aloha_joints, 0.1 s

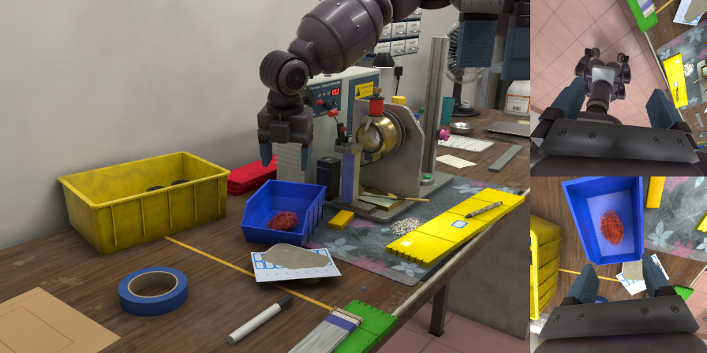R joints 121 83 -122 92 101 -67 139, 667 -464 172, -5 -17 -98, -93 36 -2, 67. L joints 116 32 -54 110 -75 107 -74, 482 -70 402, 0 0 -100, 0 -100 0, 94. Torso joints 155. Camera 761 462 468, -5 -94 -34, -100 6 0
[2.029, 0.566, -0.942, 1.912, -1.308, 1.874, -1.291, 1.00, 2.112, 1.452, -2.128, 1.612, 1.759, -1.171, 2.421, 0.71, 0.155]

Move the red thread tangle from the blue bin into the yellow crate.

[2.029, 0.565, -0.942, 1.912, -1.307, 1.873, -1.290, 1.00, 2.056, 1.381, -2.130, 1.513, 1.770, -1.175, 2.421, 0.71, 0.155]
